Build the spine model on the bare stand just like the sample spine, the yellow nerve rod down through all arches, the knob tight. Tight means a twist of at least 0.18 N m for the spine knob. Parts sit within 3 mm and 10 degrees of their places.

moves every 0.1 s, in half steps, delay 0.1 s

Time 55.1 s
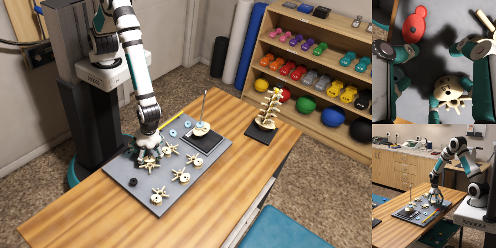C543 R474720440495599515531516406087t500452647i546485646m531543647r469542648l454485647e445580488

Rm495499499r505499499
Rm495498499r506498499
Rm494498499
Rm494497499r506498499
Rr507497499
R498496500m493497499
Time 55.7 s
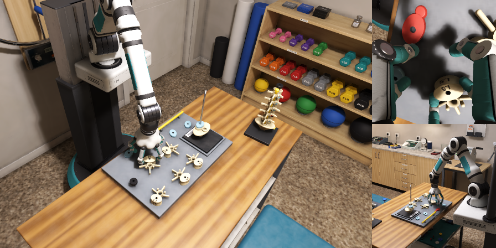C543 R474720440495599515531516406086t500452647i546485646m531542647r469542647l454485647e445580488

R498490500m493497499r507497499
R500474500m492496499r507497499
R502456504r508497499
R514434515498494500500m492496499r508497499
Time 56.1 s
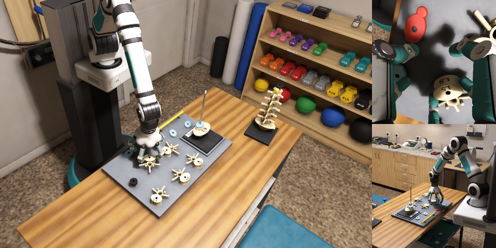C543 R474716440495599515531516406084t500452647i546485646m531541647r470541647l454485647e444579489

R527418527498486498500m491496499r508497499
R540414538498480498500
R549420543498478498500r509497499
R553424544498476498500m491497499
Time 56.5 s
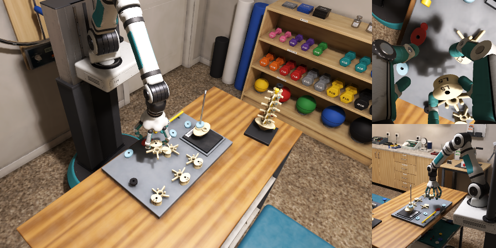C543 R481700446494599513541514410083t500452647i546485646m530539647r469540647l454485647e442571500

R553424544498476498500
R551422545498476498500m490498499r510498498
R551422545498476498500
R551422545498476496500
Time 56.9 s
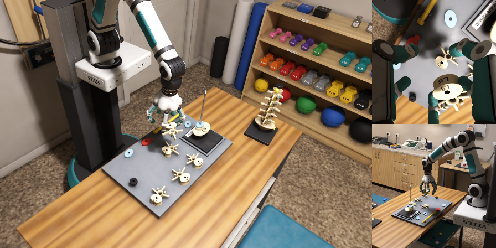C543 R492684455493599509557511418082t500452647i546485646m530539647r470539647l454485647e440566511

R553422544498476496500m489498499r510499499
R553422542498474496500r511499499
R553424542498474498500m488498498
R553424542500476498500
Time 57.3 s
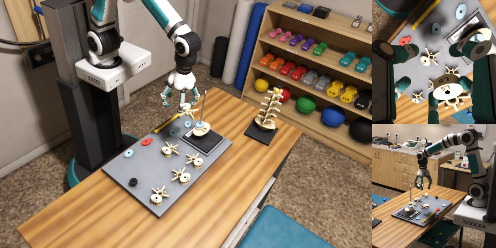C543 R504667465494600505571508430083t500452647i546485646m530540647r470539647l454485647e437563520

R553422542500476496500
R553422540500476496500r512499498
R551424539498478496500m488498498
R542438532500482496500
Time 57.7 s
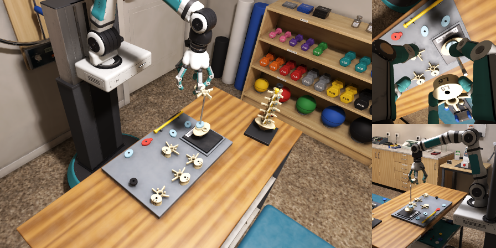C543 R516651473495600503583506444083t500452647i546485646m530539647r470539647l454485647e436562524

R529454525500486498500m487498498r513499498
R513476513500492498500
hold
Rr513500498
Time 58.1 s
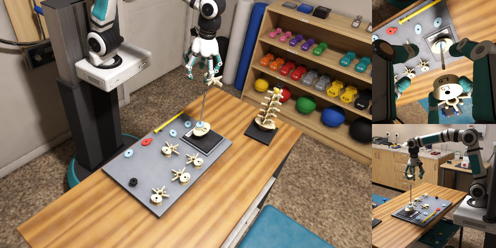C543 R522643478496600502587505451082t500452647i546485646m530539647r470539646l454485647e437562526

Rm486498497
Rr514500498
hold
hold
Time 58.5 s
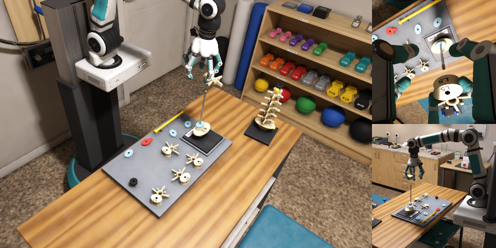C543 R522644478496600502587504451083t500452647i546485646m530539646r470540646l454485647e437562526

R496498498
Rm485498498r515498498
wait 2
R494514499500492500500
R492530497500484500500m484497498
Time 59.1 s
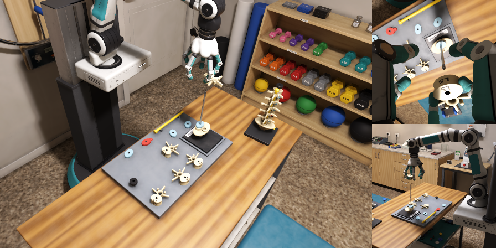C543 R522644478496600502587504452083t500452647i546485646m530540646r470540647l454485647e437562526

R490540497500482500500r516498498
R492540497500486498500
R494534499500492498500
R496522498
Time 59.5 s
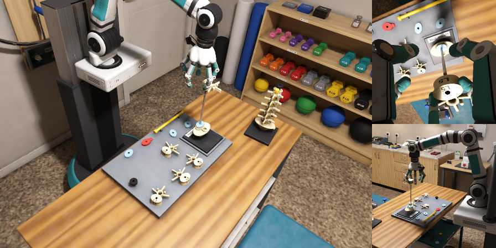C543 R521653477496600502592504462083t500452647i546485646m530540647r470540647l454485647e438562525

R498514498m483497497r517497497
R498508498
hold
Rm483496497
